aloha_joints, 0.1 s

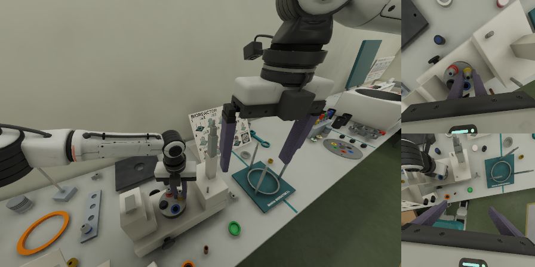R joints 131 43 -96 115 127 -98 72, 335 -162 1160, 0 0 -100, 0 -100 0, 128. L joints 94 12 -108 89 94 -73 67, 452 18 877, 1 0 -100, -14 -99 0, 24. Torso joints 386. Base. Head -9 35. Camera 157 -14 1372, 81 -13 -58, -16 -99 0
[1.635, 0.218, -1.890, 1.545, 1.638, -1.267, 1.170, 0.19, 2.291, 0.756, -1.677, 2.004, 2.210, -1.705, 1.265, 1.00, 0.386, 0.000, 0.000, 0.000, -0.160, 0.616]

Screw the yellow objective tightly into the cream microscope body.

[1.628, 0.221, -1.882, 1.542, 1.634, -1.271, 0.708, 0.14, 2.291, 0.755, -1.677, 2.003, 2.210, -1.705, 1.264, 1.00, 0.386, 0.000, 0.000, 0.000, -0.160, 0.616]
